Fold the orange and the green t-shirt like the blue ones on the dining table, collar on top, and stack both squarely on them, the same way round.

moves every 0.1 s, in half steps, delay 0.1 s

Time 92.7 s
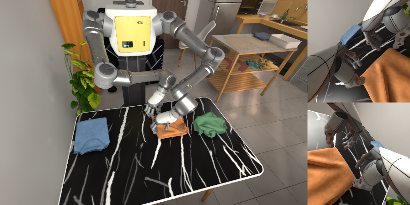C542 R507663406500600500429500430034t514526634i525576635m506576636r489577632e442595405 L515662378499600500600501507034t514474634i525424635m507424635r489423631e585587447

L499500502
hold
L499498502
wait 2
R497510503e504498501 L499510502
R497522503e509496502 L499522502
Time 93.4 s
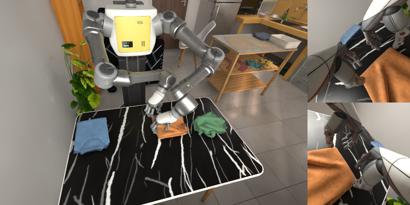C542 R507663406500600500429500430034t514526634i525576635m506576636r489577632e442595405 L516663378499600500600501507034t514474634i525424635m507424635r489423631e585587447

R497526500e507494501 L499526502500500497500
R497524500e507496501 L497524503
R497524500e505502504 L497526503
R497524500e503508505 L497526500
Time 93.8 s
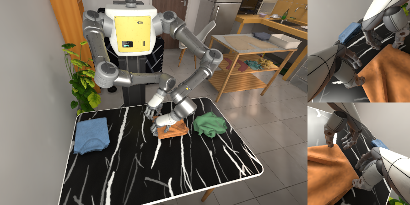C542 R507668406499600500429500430034t514526634i525576635m506576636r489577632e444594405 L516668378500600500600500507034t514474634i525424635m507424635r489423631e584590447

R497524503 L497524500
R497524503 L497522500
R499514502 L499514502
Lt500501500
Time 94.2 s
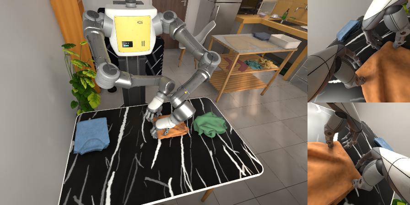C542 R507673406500600500429500430034t514526634i525576635m506576636r489577632e444596407 L516673377500600500600500507034t514474634i525424635m507424635r489423631e582593447

hold
Ri499500500
Rt500499500
hold
R496500502 L499500502
L499502502
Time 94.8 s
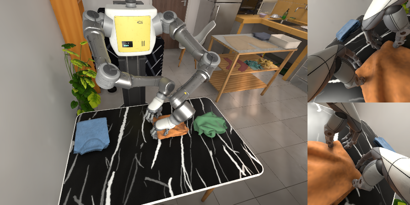C542 R507675406500600500429500430035t514526634i524576635m506576636r489577632e445597407 L516675377501600500600499507034t514474634i525424635m507424635r489423631e581593447

R499502502
L497502503t500502501
Ri501501500
R497500500 L499502502
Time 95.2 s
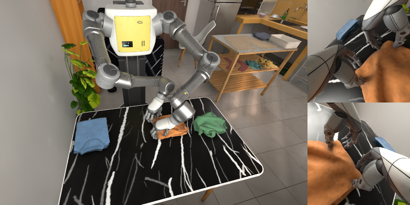C542 R507675406500600500429500430035t514525634i524576635m506576636r489577632e445597407 L516675377501600500600499507034t514475634i525424635m507424635r489423631e581594447

hold
R499502502 L499504502
R499502502
L499502502
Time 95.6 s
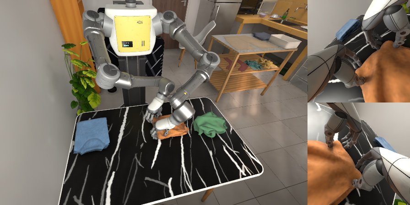C542 R507675406500600500429500430035t514525634i525577635m506576636r489577632e445597407 L516675377501600500600499507034t514475635i525424635m507424635r489423631e581594447

Rt500499501i500499501 Lt500502500
hold
Ri499499500
hold
Rt500502500i500496500m500499500r500498500 Lt500500499i500501500m500501500r500501500
Rt501506500i500494500m500495500r500495500 Lt501496500i500505500m500504500r500505500
R499502502t501507500i500493500r500494500 Lm500505500
Rt501507500i500493500m500495500r500494500 Li500505500m500505500r500505500
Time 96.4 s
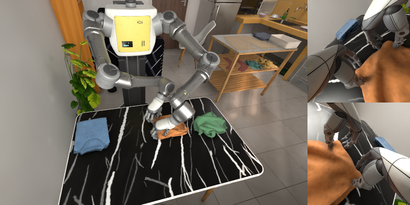C542 R507675406500600500429500430031t515527635i525573636m506574636r489575632e444597407 L516675377501600500600499507032t515474634i525426636m507426635r489425631e581594447

R497502500t501507499i500493499m500495499r500494500 L497502503t501496500i500506500m500505500r500505500
Rt501507499i500492499m500494500r500494500 Lt501495500i500506500m500505500r500505500
Rt501507499i500492499m500495500r500494500 Lt501495500i500507500m500505500r500505500
Rm500495500r500494500 Lt501494500i500507499m500505500r500505500
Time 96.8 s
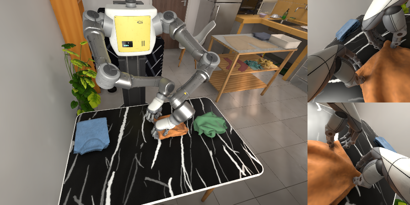C542 R507675406500600500429500430019t516533635i525567636m506568635r489567632e445597407 L516675377501600500600499507024t515472634i525432636m507432635r489432631e581594447

Rt501506500i500493500m500494500r500494500 Lt501493500i500508499m500505500r500505500
R497504500t500501500i499493500m500494500r500494500 Lt501492500i500508500m500505500r500505500
Ri499491499m500494499r500494499 Lt500498499m500506499r500505500
Ri499490498m500493499r500494499 Li499508499m500506500r500506500
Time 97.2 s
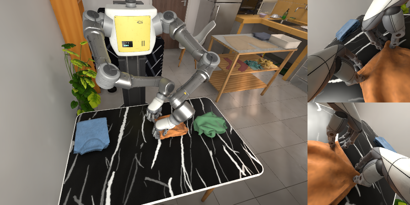C542 R507675406500600500429500430011t516534635i526561637m506562636r489559632e444597407 L516675378501600500600499507014t515468635i526438636m507438636r489438632e581594447

R497502503i499496498m500493499r500494500 Li499509498m500506500r500506500
Rm500493499 L499502502m500506500r500506500
Rm500493499 Lm500507499r500505500
Rt502519495i498488497m499495497 L500502500t502484496i497509496m499505497
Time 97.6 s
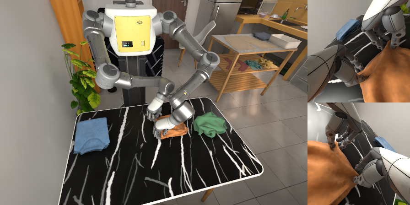C542 R507675406500600500429500430009t515533635i525558636m507557636r489552632e444597407 L515675378501600500600499507010t515470634i526444636m507443636r489445632e581594447

Rt504535486i496479492m499491494 Lt504467488i495518492m499509494
Rt507548475i493471486m499486491 Lt506454478i493525487m499513492
Rt507547474i494472485 Lt506456477i493527485
Rt507547475 L500502500t506457477m500514492
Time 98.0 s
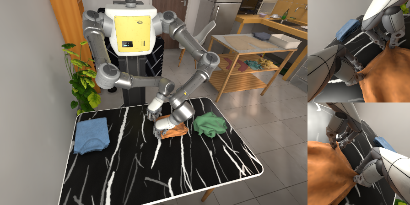C542 R507675406500600500429500430003t516536635i523554635m505556636r489551632e444597407 L515675378501600500600499507002t516464634i525447636m505445635r489448632e581594447

Rt507546475 Lt506457477i492527485
Rt507546475i493472485m504485492 Lt506457477m501515492
R499504502t507547475 Lt506456477
Rt507547475 Lt506456477m496516492
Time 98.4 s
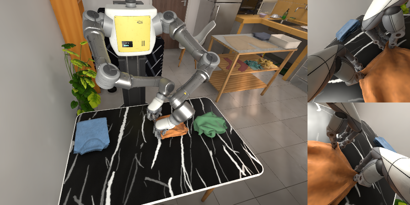C542 R507675406500600500429500430003t516537634i525555636m503556636r489550631e444597407 L515675378500600500600500507001t516463633i525447635m509446635r489449632e581594447

Rt507547475i492472485m499483491 Lt506456477
Rt507547475 L500504500t506456476m498517491
R497502503t507547475 Lt506455476
Rt507547475m500482491 Lt506455476
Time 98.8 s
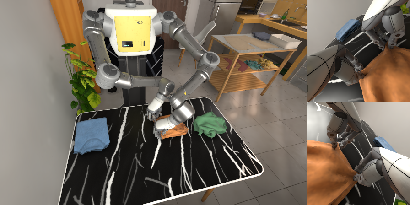C542 R507675406500600500429500430002t516537634i526555636m506557637r489551631e444597407 L515675378500600500600500507001t516463634i525447636m508445636r489449632e581594447

R499504502t507547474 Lt506455476
Rt507547474 L499502502t506455476
Rt507547474 Lt506455476
R499502502t507547474 Lt506455476
Rt507547474 Lt506455476
Rt507547474 Lt506455476
Rt507547474 Lt506455476
Rt507547474 Lt506455476
Rt507547474 Lt506455476
R497502503t507547474 Lt506455476
R499492504t507547474 L502494501t506455476
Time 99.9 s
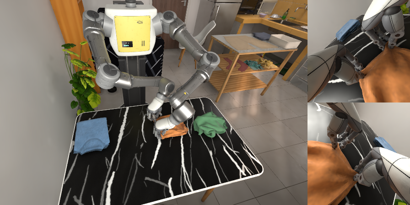C542 R507675406500600500429500430002t516538635i526555636m505557637r489551632e444597407 L515675378501600500600499507001t516463634i525446636m507445636r489449632e581594447

R502480504t507547474 L503480500t506455476
R503472505t507547474m500481490 L503472500t506455476
R502468507501498498500t507547474 L503468500t506455476
R503468505t507547474 L506466499t506455475
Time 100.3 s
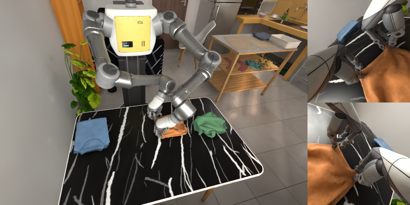C542 R508671406500600500429500430002t516538635i526555636m506557638r489551632e445596406 L516671378501600500600499507001t516463634i525446636m507445637r489449632e583592447

R503468503500496500500t507547474 L507464501500498500500t506455475
R504468501t507547474m499481489e510466490 L510466500t506455475
R505470504500496500500t507547474e516450487 L510468500500496500500t506455475
R505470504500496500500t507547474e512456489 L507468501t506455475
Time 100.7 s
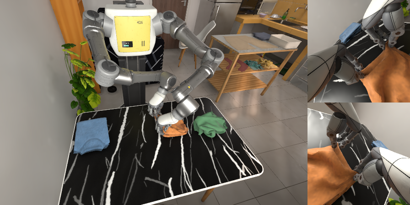C542 R509664407500600500430500428002t516538635i526555636m507557638r489551632e445591405 L518665378500600500600500508001t516463634i525446636m507445637r489449632e585589448

R503468503500496500500t507547474e508460491 L509466502500496500500t506455475
R503468503500496500500t507547474e512452492 L509466502500496500500t506455475
R503468503500496500500t507547474e511456493 L508466499500496500500t506455475
R503468503t507547474e508458494 L510466500500496500500t506455475
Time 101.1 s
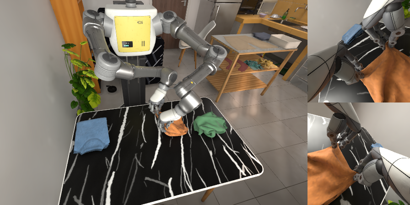C542 R510658407500600499433500426002t516538635i526555636m507557638r489551632e448581402 L520659378500600501599500511001t516463634i526446636m507445637r489449632e589585450

R504470501502496501500t507547474e514452496 L507466501498496499500t506455475
R503480503t507547474e510462498 L504476501t506455475
R500490503t507547474 Lt506455475
Rt507547474 Lt506455475
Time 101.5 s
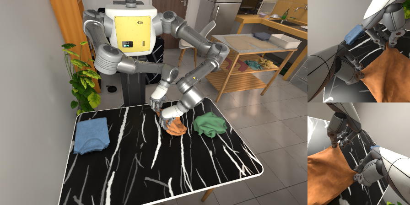C542 R511653407500600500434500425002t516538635i526555636m507557638r489551632e450572402 L522654378500600500599500513001t516463634i526446636m507445637r489449632e591582451

Rt507547474 Lt506455475
Rt507547474 Lt506455475
Rt507547474 Lt506455475
Rt507547474 Lt506455475
R500486503500498497500t507547474 L504484498500498500500t506455475
